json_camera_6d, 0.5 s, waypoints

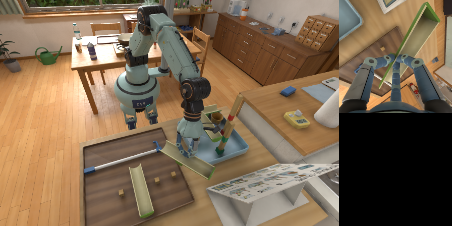R 70 153 635, -5 91 41, -62 29 -73, 0, tips 0 -10 146, 6 4 146, -5 5 146. Base. Camera 773, 5 -72 -70
{"arm": {"position": [0.070, 0.153, 0.635], "rotation": [0.787, 0.287, -0.546, -0.615, 0.291, -0.733], "gripper": 0.000, "thumb": [0.000, -0.010, 0.146], "index": [0.006, 0.004, 0.146], "middle": [-0.005, 0.005, 0.146]}, "base": [0.000, 0.000, 0.000]}

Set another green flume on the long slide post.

{"arm": {"position": [0.205, 0.036, 0.643], "rotation": [0.979, -0.105, -0.175, -0.119, 0.402, -0.908], "gripper": 0.010, "thumb": [0.000, 0.006, 0.136], "index": [-0.014, -0.008, 0.131], "middle": [0.014, -0.008, 0.131]}, "base": [0.000, 0.000, 0.000]}
